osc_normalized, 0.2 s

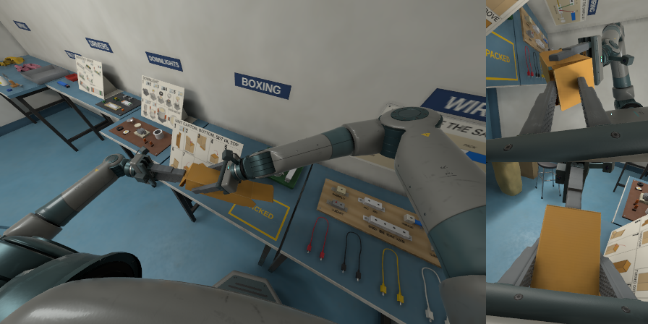R 425 246 255, -5 84 -54, 100 6 0, 71. L 422 306 270, 5 -100 -5, 0 -5 100, 35. Base. Camera 131 20 754, 64 14 -76, 21 -98 0

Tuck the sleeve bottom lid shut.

[0.000, 0.000, 0.000, 0.000, 0.000, 0.000, 0.03, 0.000, 0.000, 0.002, 0.039, -0.004, -0.006, 0.47, 0.000, 0.000, 0.000]
